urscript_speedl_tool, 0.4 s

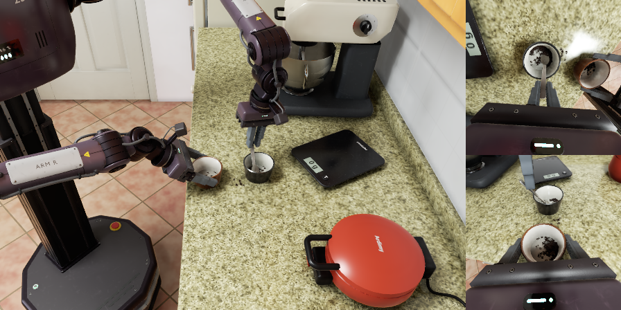R -53 727 730, 75 62 23, 30 0 -96, 83. L 68 678 788, -12 99 0, -94 -12 -32, 11. Camera 762, 1 68 74, 100 -2 0

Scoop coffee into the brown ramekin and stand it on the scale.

speedl(in_tool([0.000, 0.000, 0.000, 0.00, 0.00, 0.00]), a=5) # right
rq_move(93) # right
speedl(in_tool([0.001, -0.010, -0.014, 0.26, -0.36, 0.47]), a=5) # left
rq_move(255) # left
